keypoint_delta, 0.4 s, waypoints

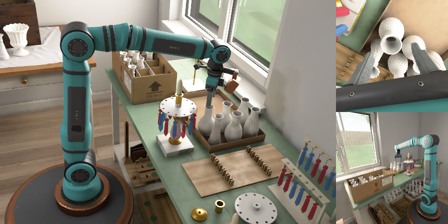R 236 769 1293, 0 100 0, 32 0 95, 69. Base. Camera 962, 3 55 83, 100 -6 0

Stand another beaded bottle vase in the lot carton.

R500544500
